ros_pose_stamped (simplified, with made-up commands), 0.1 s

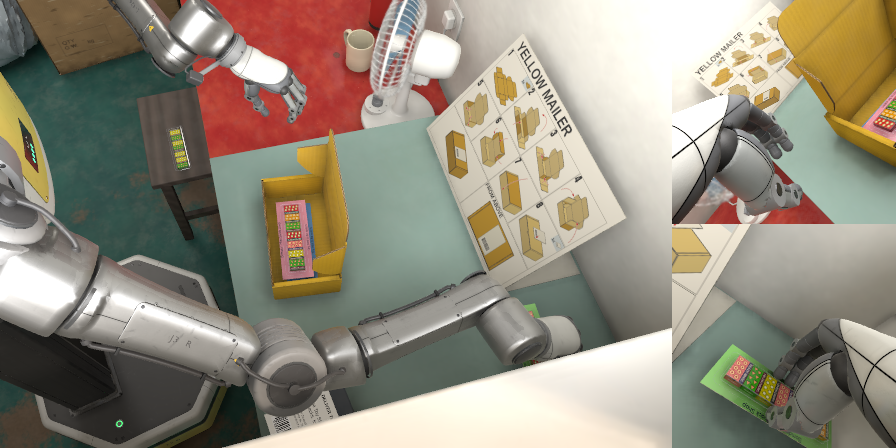R 771 -547 840, 7 -2 -100, 96 -27 7, 32, tips 14 25 134, 25 72 135, 7 73 135, -11 71 131. L 533 73 922, 11 -9 -99, -78 61 -14, 40, tips 14 -23 134, 25 -79 135, 7 -79 135, -11 -79 131. Base. Camera 287 -607 1823, 24 40 -89, 89 -45 4
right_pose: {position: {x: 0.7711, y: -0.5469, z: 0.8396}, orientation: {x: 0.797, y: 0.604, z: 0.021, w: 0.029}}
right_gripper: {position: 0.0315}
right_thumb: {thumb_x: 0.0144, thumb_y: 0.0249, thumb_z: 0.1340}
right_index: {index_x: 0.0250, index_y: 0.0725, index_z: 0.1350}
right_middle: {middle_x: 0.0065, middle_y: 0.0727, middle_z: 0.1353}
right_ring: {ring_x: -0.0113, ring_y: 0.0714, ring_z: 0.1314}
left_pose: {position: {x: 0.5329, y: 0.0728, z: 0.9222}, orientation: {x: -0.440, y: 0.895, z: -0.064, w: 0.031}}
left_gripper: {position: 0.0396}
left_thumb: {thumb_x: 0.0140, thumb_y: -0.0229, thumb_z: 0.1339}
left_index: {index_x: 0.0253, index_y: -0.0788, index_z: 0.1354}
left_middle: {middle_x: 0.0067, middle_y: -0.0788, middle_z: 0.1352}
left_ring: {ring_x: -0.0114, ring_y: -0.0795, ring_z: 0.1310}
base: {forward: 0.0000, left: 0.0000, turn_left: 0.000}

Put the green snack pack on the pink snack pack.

right_pose: {position: {x: 0.7699, y: -0.5457, z: 0.8438}, orientation: {x: 0.796, y: 0.604, z: 0.021, w: 0.027}}
right_gripper: {position: 0.0165}
right_thumb: {thumb_x: 0.0154, thumb_y: 0.0369, thumb_z: 0.1320}
right_index: {index_x: 0.0240, index_y: 0.0661, index_z: 0.1332}
right_middle: {middle_x: 0.0065, middle_y: 0.0673, middle_z: 0.1333}
right_ring: {ring_x: -0.0114, ring_y: 0.0697, ring_z: 0.1304}
left_pose: {position: {x: 0.5326, y: 0.0730, z: 0.9222}, orientation: {x: -0.440, y: 0.895, z: -0.064, w: 0.031}}
left_gripper: {position: 0.0397}
left_thumb: {thumb_x: 0.0140, thumb_y: -0.0224, thumb_z: 0.1340}
left_middle: {middle_x: 0.0067, middle_y: -0.0797, middle_z: 0.1353}
left_ring: {ring_x: -0.0114, ring_y: -0.0800, ring_z: 0.1310}
base: {forward: -0.0002, left: 0.0000, turn_left: 0.000}
